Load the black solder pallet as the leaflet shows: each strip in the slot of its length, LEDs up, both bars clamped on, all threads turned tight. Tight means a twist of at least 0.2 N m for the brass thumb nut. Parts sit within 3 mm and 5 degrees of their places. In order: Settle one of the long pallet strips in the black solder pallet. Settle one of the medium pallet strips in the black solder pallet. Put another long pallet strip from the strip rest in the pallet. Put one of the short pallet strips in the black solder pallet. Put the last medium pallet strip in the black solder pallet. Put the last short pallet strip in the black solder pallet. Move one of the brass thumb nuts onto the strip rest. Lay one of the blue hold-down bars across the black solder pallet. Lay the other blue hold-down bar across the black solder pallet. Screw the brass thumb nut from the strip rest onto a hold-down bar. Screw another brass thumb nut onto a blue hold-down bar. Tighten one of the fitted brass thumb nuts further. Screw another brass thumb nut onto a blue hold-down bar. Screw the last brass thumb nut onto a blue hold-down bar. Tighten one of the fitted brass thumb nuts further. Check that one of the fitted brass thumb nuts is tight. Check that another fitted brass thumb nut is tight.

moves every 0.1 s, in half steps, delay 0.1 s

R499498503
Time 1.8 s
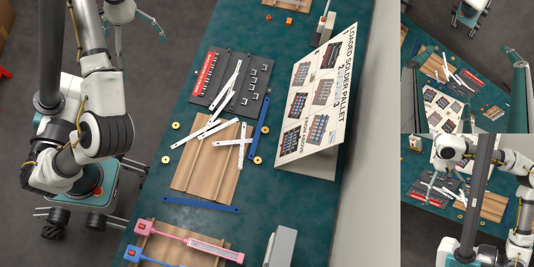C563 R442730436500600500515500599175t500404700i583548700m417548700e440692352

R499500503
hold
Re502498495
Re501492493
Re501486491
R499500503e502484488
Re499482487
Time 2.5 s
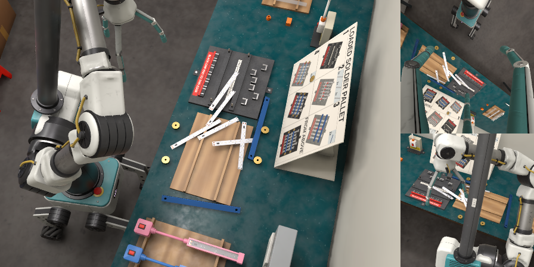C563 R442730436500600500515500599175t500404700i583548700m417548700e440690351

R501502502e498478486
Re496474486
Re496470486
Re496468486
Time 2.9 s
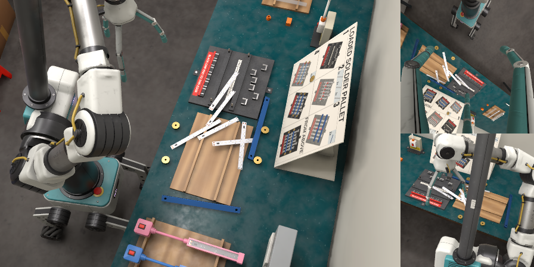C563 R442730436500600500515500599175t500404700i583548700m417548700e439686350

Re494466485
Re494466485
Re493466488
Re495468487
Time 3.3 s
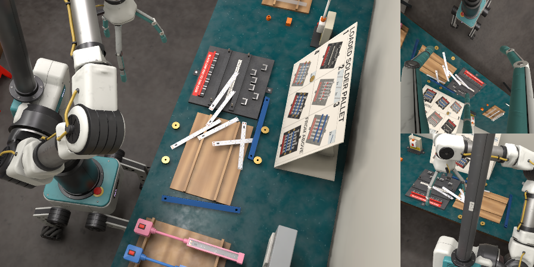C563 R442730436500600500515500599175t500404700i583548700m417548700e437681348

Re494466490
Re494466490
Re494466492
Re496466491
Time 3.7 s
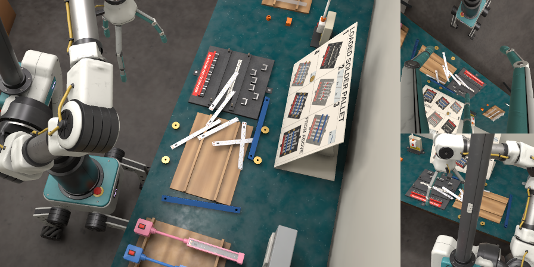C563 R442730436500600500515500599175t500404700i583548700m417548700e436675347

R497498503e494464492
Re494464492
Re495464493
Re497468493
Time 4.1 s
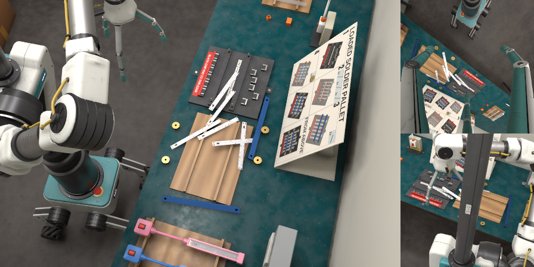C563 R442730436500600500515500599175t500404700i583548700m417548700e435669346

Re498472494
R498498501e498478494
Re498482496
hold
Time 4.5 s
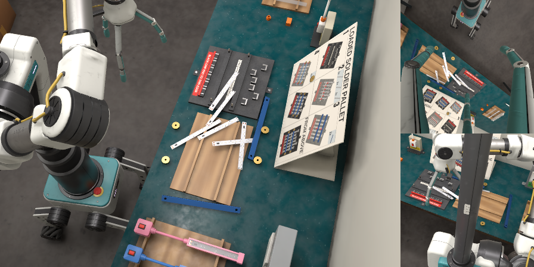C563 R442730436500600500515500599175t500404700i583548700m417548700e434664345

R497496503e499490498
hold
hold
hold
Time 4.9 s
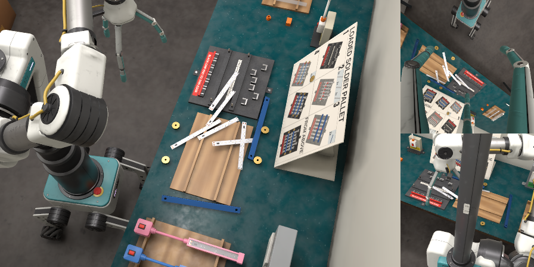C563 R442730436500600500515500599175t500404700i583548700m417548700e434662345

hold
hold
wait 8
R514502492500506500500
R535506479500514500500
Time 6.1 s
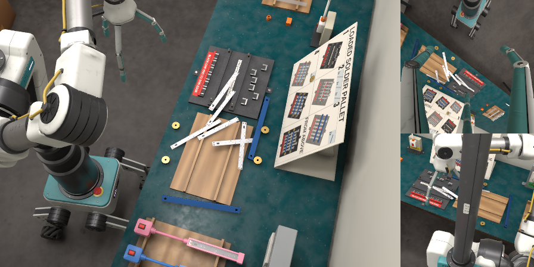C563 R442730436500600500515500599175t500404700i583548700m417548700e434661345

R568514461500526500500
R598520444500536500500
R623524427499546498500e505526450
R641528417499552498500e506528452
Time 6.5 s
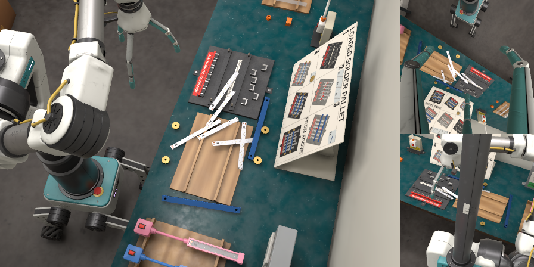C563 R453732429499600500529500596175t500404700i583548700m417548700e435664341

R649530411499556498500e506528456
R652530408499558498500
R644530414499554498500
R630526422497548499500
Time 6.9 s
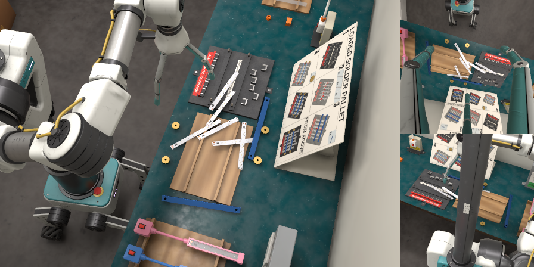C563 R477737415499600501557500582175t500404700i583548700m417548700e436669334

R600520438497538499500
R571514457497528499500e508516499
R542506476
R520502490498508496500
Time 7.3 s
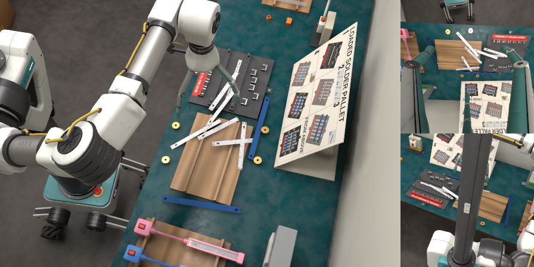C563 R493741405499600500572501569175t500404700i583548700m417548700e438673332

hold
hold
hold
R497498503500500500500
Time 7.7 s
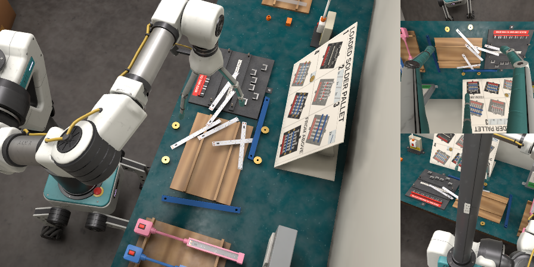C563 R495741404500600500574500567175t500404700i583548700m417548700e438673332

hold
R496498502
R497498499 B500501500
R497498497 B500503500
R498498494 B500504500
R497498493 B500505500
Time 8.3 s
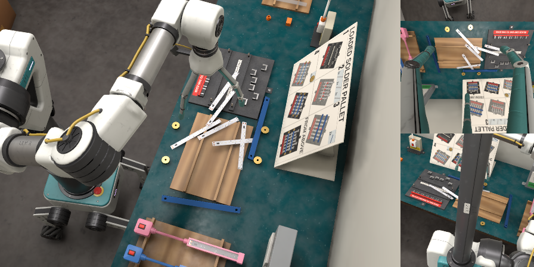C563 R495741404500600500574500567175t500404700i583548700m417548700e438673332

R495498489 B500506500
R496498484 B500507500
R495498483 B500507500
R496498480 B500508500
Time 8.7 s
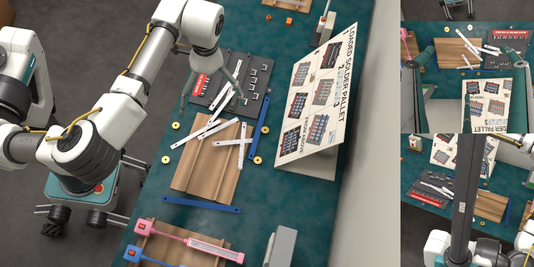C563 R495741405500600500574500567175t500404700i583548700m417548700e438674333

R495498478 B500509500
R494498476 B500511500
R494498474 B500511500
R493498473 B500512499
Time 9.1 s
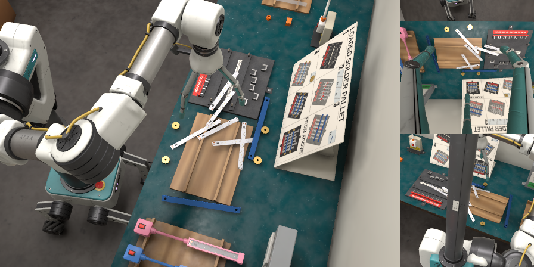C563 R495741405500600500574500567175t500404700i583548700m417548700e437674334

R494498470 B500513499
R492496466e485500469 B500513500
R492498466 B499514500
R492496464 B499515500
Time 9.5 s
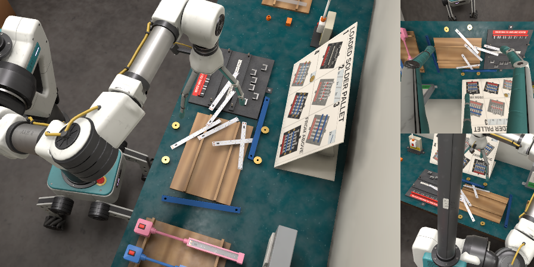C563 R495741405500600500574500567175t500404700i583548700m417548700e436674335

R491498463 B500515500
R493498462 B500515500
R493498457 B500516500
R491496458 B500516500
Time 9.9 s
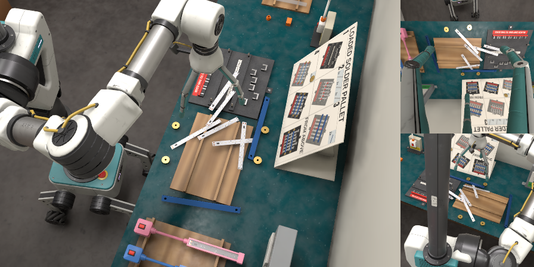C563 R495741405500600500574500567175t500404700i583548700m417548700e435675336

R491496458 B500516500
R491498458e479504465 B500517500
R490498456 B500517499
R491498458 B500517499
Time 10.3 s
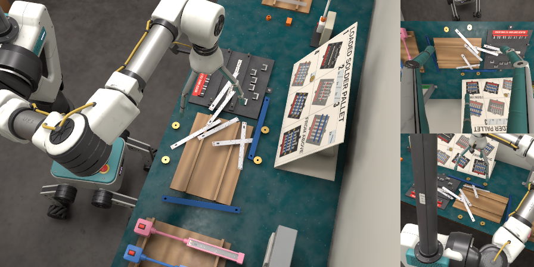C563 R495741405500600500574500567175t500404700i583548700m417548700e433676338

R490498456 B500517500
R491498454 B500517500
R492498456 B500517500
R490498456 B500517500
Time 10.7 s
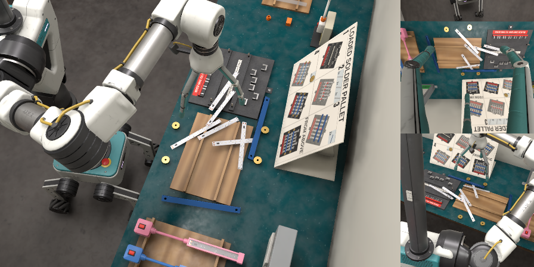C563 R495741405500600500574500567175t500404700i583548700m417548700e431676340

R491498458 B500517500
R491498458 B500516500
R491498458e478506473 B500516500
R492498460 B500515500
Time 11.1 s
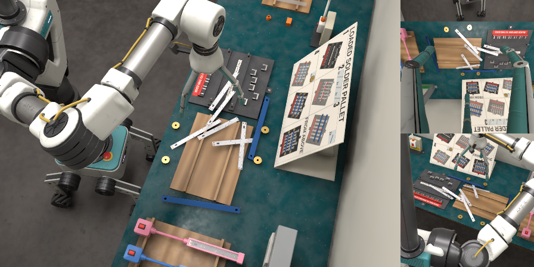C563 R495741405500600500574500567175t500404700i583548700m417548700e428678343

R492498460 B499515499
R493498462 B499514499
R491496463 B500514500
R492496466 B500513500
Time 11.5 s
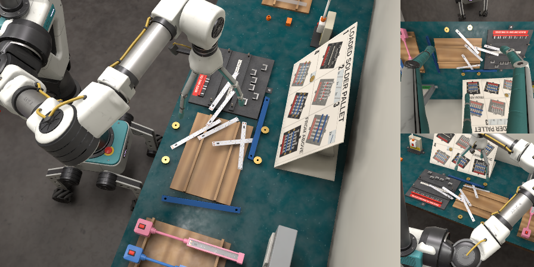C563 R494741405500600500574500567175t500404700i583548700m417548700e425679345

R493498468 B500513500
R492498471 B500512500
R493498473 B500511500
R495498474 B500510500
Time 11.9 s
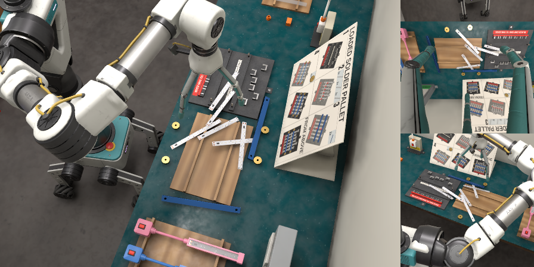C563 R494741405500600500574500567175t500404700i583548700m417548700e424680347

R494498476 B500509500
R495498478 B500508500
R494498481 B500507500
R495498483 B500507500
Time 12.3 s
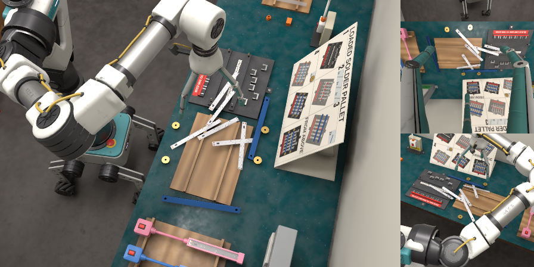C563 R495741404500600500574500567175t500404700i583548700m417548700e422681349

R496496486 B500506500
R496496491e493500494 B500504500
R497496493e494498496 B500503500
R497498493 B500502500
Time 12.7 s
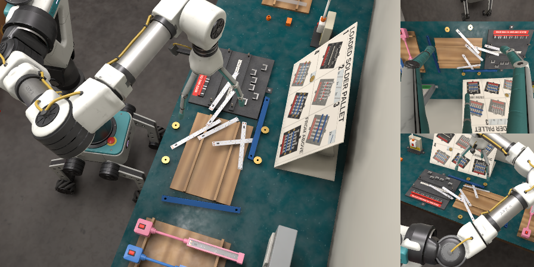C563 R495741404500600500574500567175t500404700i583548700m417548700e422682350

hold
hold
hold
hold
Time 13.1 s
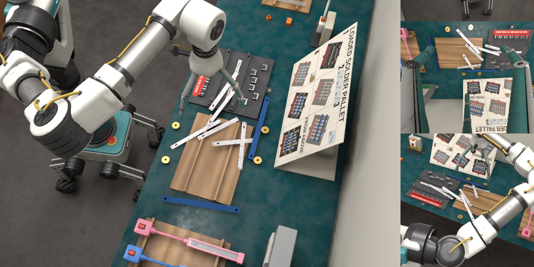C563 R495741403500600500574500567175t500404700i583548700m417548700e421681350

hold
R503510516500486500500t500504500i496498500m504498500
R506526530499474503500t500510500i491495500m509495500
R511542547499458503500t500512500i490494500m510494500
R515550557500450504500t500511500i491495500m509495500
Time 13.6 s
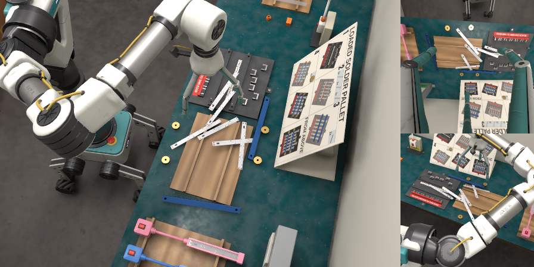C563 R495743406499600500568501573162t500412700i576544700m424544700e422682351

R517554562500444504500t500511500i491495500m509495500
R516556565500442504500t500511500i491495500m509495500e549522534
R516558565500440504500t500511500i491495500m509495500
R516558565500440504500t500511500i491494500m510494500
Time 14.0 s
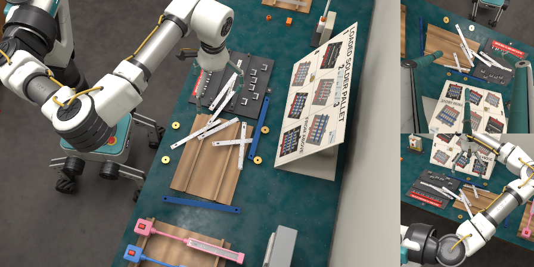C563 R498752415497600499543502590134t500428700i564537700m436537700e430686355

R516560563502440504500t500511500i491494500m510494500
R516560565502440504500t500511500i490494500m510494500
R516558563502440504500t500511500i490495500m510494500
R516558565502440506500t500511500i490495500m510494500
